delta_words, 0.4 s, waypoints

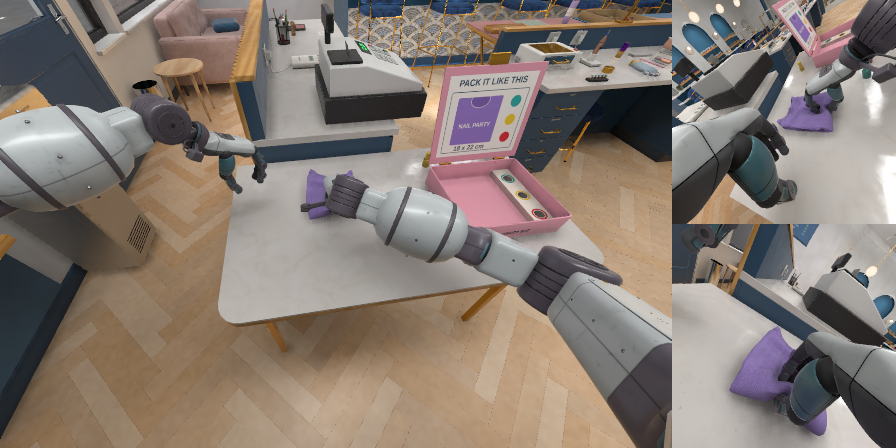R -8 599 577, -1 98 21, -8 -21 98, 21, tips 23 41 151, 30 80 153, 6 83 153. L -246 475 551, 0 100 1, -69 1 -73, 44, tips 21 -26 153, 30 -90 155, 5 -90 155. Base. Head -5 50. Camera 623, 0 77 64, 100 0 0

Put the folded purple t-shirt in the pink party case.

R away 3 tipaway 1 close 7t500503500i500496500m500496500 L right 0 open 1t500500500i500500500m500500500 B500500500 E500500
